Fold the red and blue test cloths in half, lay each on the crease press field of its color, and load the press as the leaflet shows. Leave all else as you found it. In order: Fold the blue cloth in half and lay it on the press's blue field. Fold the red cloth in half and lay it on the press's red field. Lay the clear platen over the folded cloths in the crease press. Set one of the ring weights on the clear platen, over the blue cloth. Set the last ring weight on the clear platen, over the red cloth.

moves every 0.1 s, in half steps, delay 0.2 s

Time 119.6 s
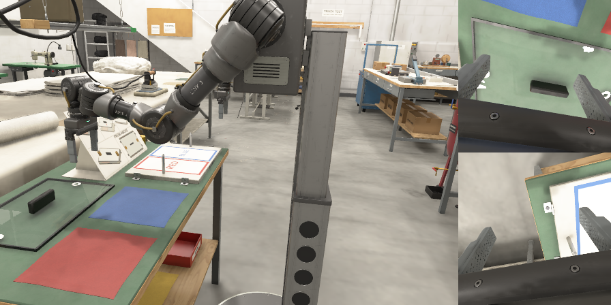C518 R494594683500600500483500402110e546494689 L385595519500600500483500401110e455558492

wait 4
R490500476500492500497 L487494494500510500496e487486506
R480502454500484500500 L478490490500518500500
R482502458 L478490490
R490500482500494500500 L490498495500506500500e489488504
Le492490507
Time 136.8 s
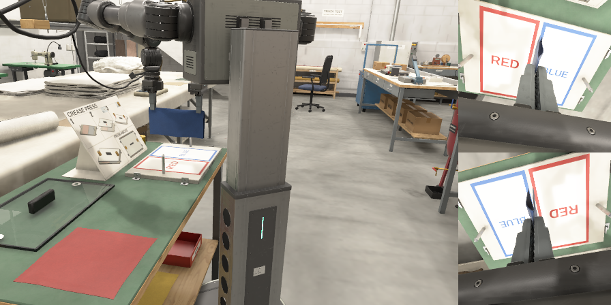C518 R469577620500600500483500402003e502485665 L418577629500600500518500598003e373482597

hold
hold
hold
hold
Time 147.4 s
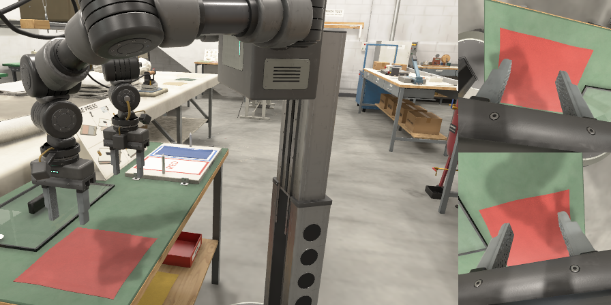C518 R433592475499600500598501481059e415495526 L421592411500600500402500519059e463492380

hold
hold
R493526495500500500497 L496526503500500500497
R485554490500500500492 L489554509500500500493
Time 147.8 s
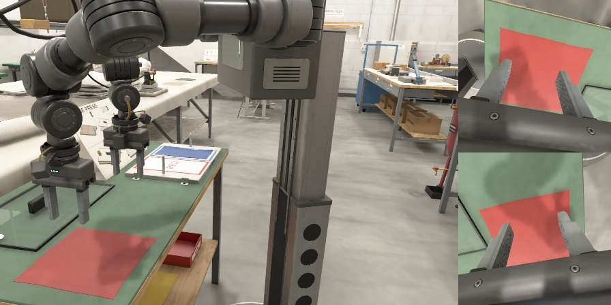C518 R433592476500600500598500481059e415495526 L420592411500600500402500520059e463492380

R477584487 L482584514
R472598483500500500495 L476598515500500500494
R468606480 L476608515
R468608478500500500495 L476610515500500502495
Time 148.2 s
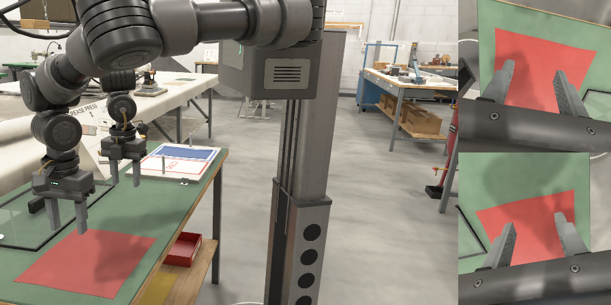C518 R430604474500600500598500481046e418505524 L418603413500600500402500520047e459503386

R470606480e545596481 L478608516500500502500
R474598483e550594482 L480600514
R479584489e549578482 L484582512
R485564492e545558481 L487562509
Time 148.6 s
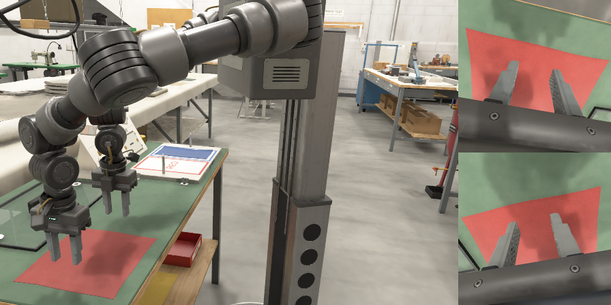C518 R423625469500600501598500481041e426523519 L413625416500600500402500520042e456518398

R493540495e530536487 L494540503
R498524498e519520492 L498524502500500500497
R500510498 L500510500500500500497
R500504500500502500497
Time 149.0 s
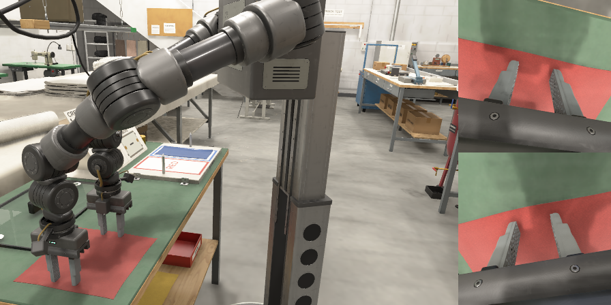C518 R421636468500600500598500481041e433531516 L411637417500600500402500520042e455526405

hold
hold
hold
hold
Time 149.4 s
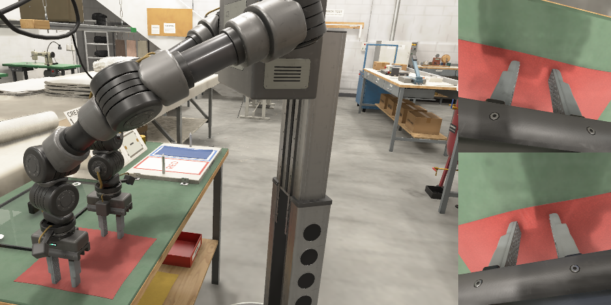C518 R421637468500600500598500480039e433531516 L411637417500600500402500520040e455526406

R500504500500500500490 L502504500500500500490
R500506500500500500490 L502504500500498500490
R500506500500498500490 L500504500500498500490
R500504500500498500490
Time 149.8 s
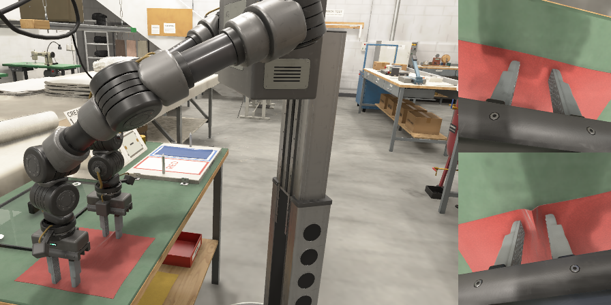C518 R421637468500600501598500480030e433531516 L411637417500600500402500519039e455526405

R500504500500500500490 L500504500500500500490
R498506500500500500490 L500504500502500500490
R498506500500500500490 L500504500502500500490
R500504500500498500494 L500504500500498500490
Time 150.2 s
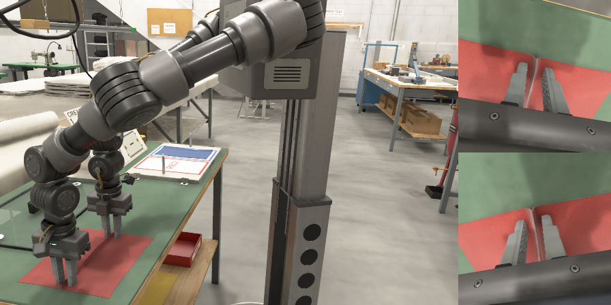C518 R421637468500600500598500481012e433531515 L411637417500600500402500519021e455526405

R500506500500500500494 L500504500500498498494
R500506502500500500494 L500504500500498498494
hold
hold
